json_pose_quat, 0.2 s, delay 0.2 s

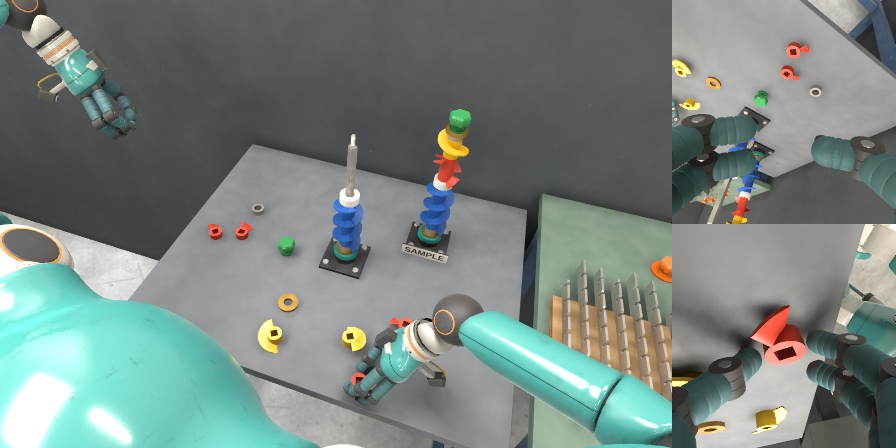R 341 -122 21, -27 46 -85, -95 -26 16, 30, tips 0 -24 146, 12 23 147, -12 23 147. L 404 419 279, 22 -45 -87, 71 69 -18, 32, tips 0 25 130, 12 -24 131, -12 -24 130. Base. Camera 16 -261 763, 59 36 -72, 55 -84 3
{"right": {"position": [0.341, -0.122, 0.021], "rotation": [0.101, -0.750, 0.601, 0.258], "gripper": 0.030, "thumb": [0.000, -0.024, 0.146], "index": [0.012, 0.023, 0.147], "middle": [-0.012, 0.023, 0.147]}, "left": {"position": [0.404, 0.419, 0.279], "rotation": [0.189, 0.356, 0.898, -0.173], "gripper": 0.032, "thumb": [0.000, 0.025, 0.130], "index": [0.012, -0.024, 0.131], "middle": [-0.012, -0.024, 0.130]}, "base": [0.000, 0.000, 0.000]}

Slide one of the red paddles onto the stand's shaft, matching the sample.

{"right": {"gripper": 0.007, "thumb": [0.000, -0.019, 0.146], "index": [0.012, 0.017, 0.147], "middle": [-0.012, 0.017, 0.147]}, "left": {"gripper": 0.033}}
